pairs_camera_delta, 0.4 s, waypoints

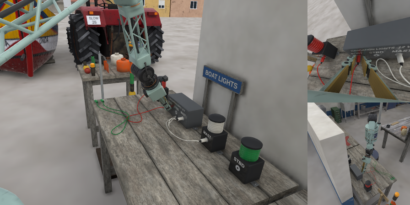R 76 16 1251, 38 48 79, 33 73 -60, 26. Camera 599, 3 -91 -42

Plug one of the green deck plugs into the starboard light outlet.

position x=-29 y=-35 z=-28 rotation rx=-0.3 ry=-4.7 rz=-3.3
